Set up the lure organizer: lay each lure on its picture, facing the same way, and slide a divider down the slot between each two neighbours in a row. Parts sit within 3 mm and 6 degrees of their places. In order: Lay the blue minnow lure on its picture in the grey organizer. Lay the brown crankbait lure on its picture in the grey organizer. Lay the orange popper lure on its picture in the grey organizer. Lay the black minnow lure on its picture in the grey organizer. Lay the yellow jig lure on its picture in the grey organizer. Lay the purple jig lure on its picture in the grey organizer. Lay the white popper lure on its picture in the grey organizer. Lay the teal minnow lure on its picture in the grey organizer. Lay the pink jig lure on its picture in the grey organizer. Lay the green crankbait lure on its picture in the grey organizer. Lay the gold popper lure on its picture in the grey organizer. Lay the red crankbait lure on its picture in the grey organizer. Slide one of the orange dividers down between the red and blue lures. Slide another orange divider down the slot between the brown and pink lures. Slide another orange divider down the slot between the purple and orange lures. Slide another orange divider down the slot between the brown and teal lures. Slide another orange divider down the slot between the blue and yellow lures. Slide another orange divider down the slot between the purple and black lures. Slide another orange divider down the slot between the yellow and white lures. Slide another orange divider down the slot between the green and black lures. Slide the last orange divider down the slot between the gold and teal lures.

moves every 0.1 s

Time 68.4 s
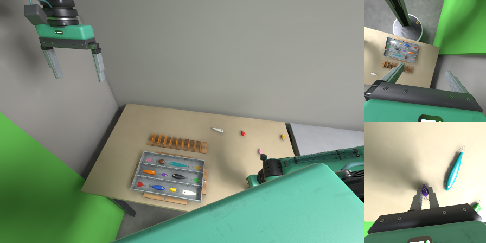C551 R583701309500600501600500501017e647581291 L430572345495596473400498510110e393496278 E481550

R499493499
hold
hold
hold
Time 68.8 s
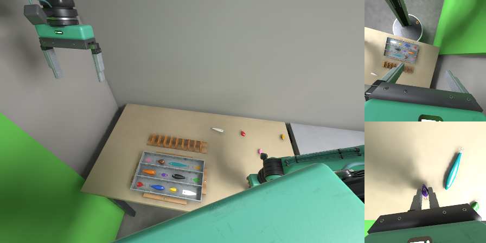C551 R583700309500600501600500501017e647580291 L430572345495596473400498510110e393496278 E481550

R497493499500501499500
R493487499500503499500
R482483502500508500500
R471482504500514500500
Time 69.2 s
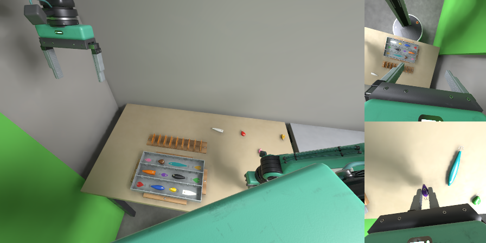C551 R578695310501600501600499493017e647580291 L430572345495596473401498510110e393496278 E481550

R456487506500520500500
R445494508500525500500
R438498510500529500500
R436499511500530500500
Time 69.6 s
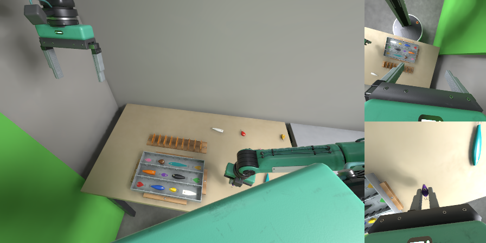C551 R555692314501600500590499456017e639596296 L430572345495596473401498510110e393496278 E481550

R434499511500531500500
R434499510500531500500
R434499510501531500500
R434499510501530500500
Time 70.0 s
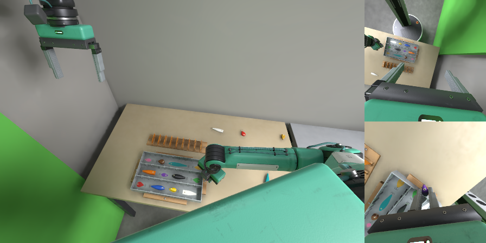C551 R527692319501600500561499421017e619620303 L430572345495596473400498510110e394496278 E481550

R435499510500530500500
R435498511500531500500
R435499510501531500500
R436499510501530500500
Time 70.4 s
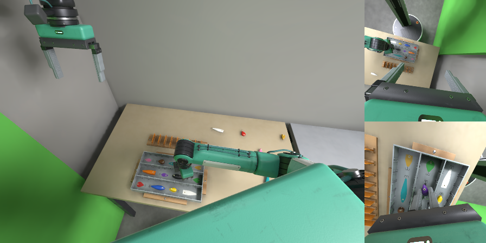C551 R499693324501600499520499402017e593636305 L430572345495596473400498510110e394496277 E481550

R441499509501528500500
R448500508500525500500
R462505506500518501500
R475511503501512501500
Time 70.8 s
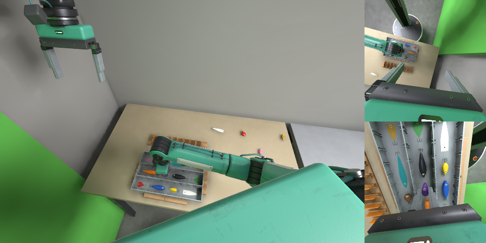C551 R480694328501600499488499401017e570644305 L430572345495596473400498510110e394496277 E481550

R489515501501506500500
R496516500
R500514500
R501511499
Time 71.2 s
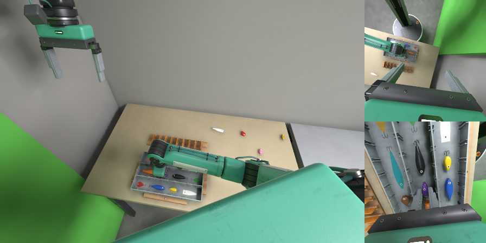C551 R478701328501600499484500401017e566645303 L430572345495596473400498510110e394496277 E481550

R500507499
R500503499
R501501499
hold
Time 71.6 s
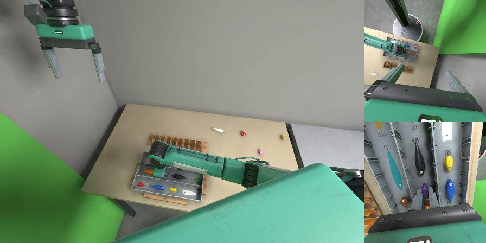C551 R478702328501600499484500401017e566645303 L430572345495596473400498510110e394496277 E481550

hold
hold
R500499499
hold
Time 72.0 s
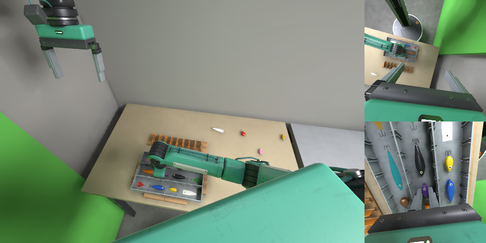C551 R478702328501600499484500401017e566645302 L430572345495596473400498510110e394496277 E481550

R501499499
hold
hold
hold
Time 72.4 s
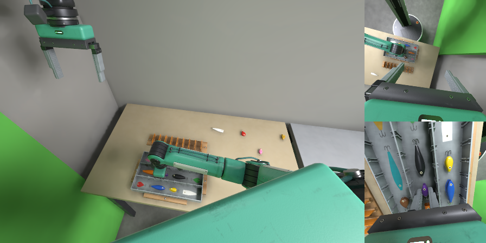C551 R478702328501600499484500401017e566645302 L430572345495596473400498510110e394496277 E481550

hold
hold
hold
R500501499500500501500
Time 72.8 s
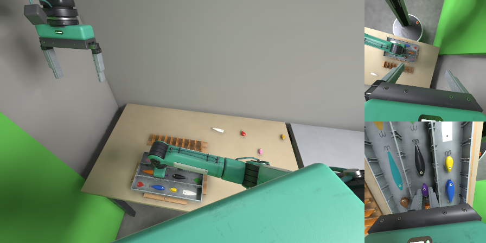C551 R478702328501600499484500401017e566645302 L430572345495596473400498510110e394496277 E481550

R500502499
R501502499
R501501499501500500506
hold
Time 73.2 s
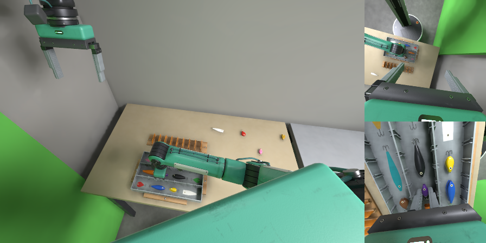C551 R478703328501600500484500401017e567646302 L430572345495596473400498510110e394496277 E481550

hold
hold
hold
hold
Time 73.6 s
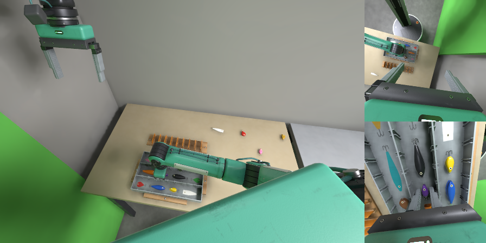C551 R478704328501600500484500401023e567646302 L430572345495596473400498510110e394496277 E481550

R500498499
R500493499
R500487500
R501480501500501500500
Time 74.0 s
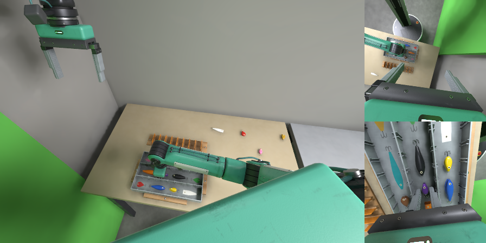C551 R478700328501600500484500401023e567645303 L430572345495596473400498510110e394496278 E481550

R503477501500503500500
R509481506500510500500
R516488513500519500500e510499500
R526494521500531500500
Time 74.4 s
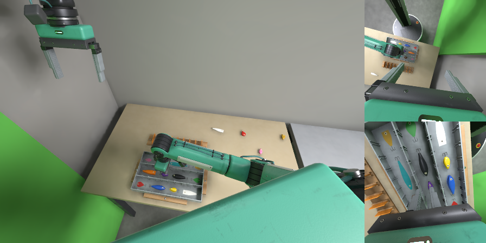C551 R483693333500600500464500407023e570645303 L430572345495596473400498510110e394496278 E481550

R534498528500542500516
R541500534500549500500
R544500537500553500500
R545500538500555500500
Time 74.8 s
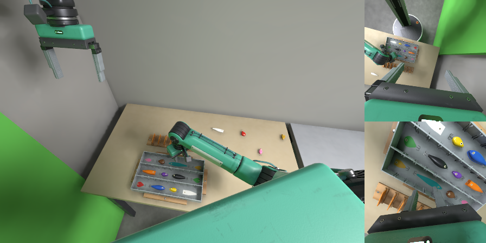C551 R500693347500600499410500456039e576647297 L430572345495596473400498510110e394496277 E481550

R546500538500556500500
R545499538500555499500
R545499538500555499500
R545499539501556499500
